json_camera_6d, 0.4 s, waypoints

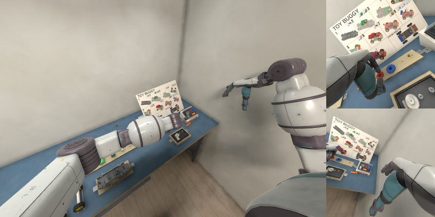R 423 -47 647, 0 77 64, -33 -60 73, 119, tips 21 -14 152, 30 130 154, 6 130 155. L 12 159 849, -3 73 68, 55 58 -60, 7, tips 24 -38 133, 26 -78 135, 9 -54 93. Base. Camera 708, 0 -77 -64
{"right": {"position": [0.423, -0.047, 0.647], "rotation": [-0.944, 0.210, -0.255, -0.330, -0.602, 0.727], "gripper": 0.119, "thumb": [0.021, -0.014, 0.152], "index": [0.030, 0.130, 0.154], "middle": [0.006, 0.130, 0.155]}, "left": {"position": [0.012, 0.159, 0.849], "rotation": [0.836, -0.356, 0.417, 0.547, 0.583, -0.600], "gripper": 0.007, "thumb": [0.024, -0.038, 0.133], "index": [0.026, -0.078, 0.135], "middle": [0.009, -0.054, 0.093]}, "base": [0.000, 0.000, 0.000]}

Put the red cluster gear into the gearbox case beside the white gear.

{"right": {"position": [0.423, -0.047, 0.647], "rotation": [-0.944, 0.210, -0.254, -0.330, -0.601, 0.728], "gripper": 0.119, "thumb": [0.021, -0.014, 0.152], "index": [0.030, 0.130, 0.154], "middle": [0.006, 0.130, 0.155]}, "left": {"position": [-0.016, 0.160, 0.868], "rotation": [0.836, -0.352, 0.421, 0.548, 0.588, -0.595], "gripper": 0.008, "thumb": [0.024, -0.038, 0.133], "index": [0.026, -0.077, 0.134], "middle": [0.009, -0.054, 0.093]}, "base": [0.000, 0.000, 0.000]}
